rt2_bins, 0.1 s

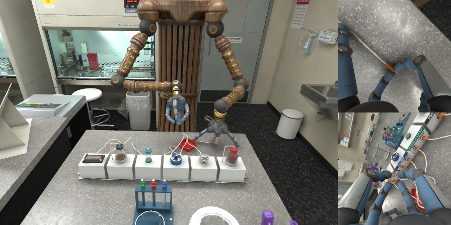R 622 -15 210, 91 4 -42, -42 26 -87, 30, tips 0 -24 179, 24 0 178, 0 25 179, -25 0 179. L 564 241 3, -1 0 -100, -99 15 1, 7, tips 0 13 162, 142 0 161, 0 -13 162, -142 0 161. Base. Camera 1659 -47 812, -88 -2 -47, -3 100 2

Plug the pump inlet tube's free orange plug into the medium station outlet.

0 128 128 128 128 128 128 215 128 128 128 128 128 128 128 128 128 128 128 128 128 128 132 128 128 128 255 128 128 128 126 128 130 128 128 128 130 128 130 128 128 128
